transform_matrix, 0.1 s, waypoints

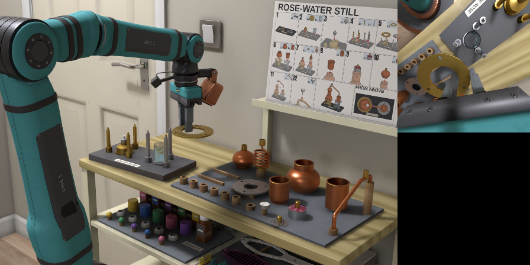R 478 133 134, 0 1 -100, 18 98 1, 27. Camera -443 -1133 598, 58 76 -29, 80 -61 0
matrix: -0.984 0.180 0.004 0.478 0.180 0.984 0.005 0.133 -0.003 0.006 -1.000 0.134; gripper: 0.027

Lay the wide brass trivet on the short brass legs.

matrix: -0.916 0.401 -0.002 0.447 0.401 0.916 0.005 0.239 0.004 0.004 -1.000 0.161; gripper: 0.016
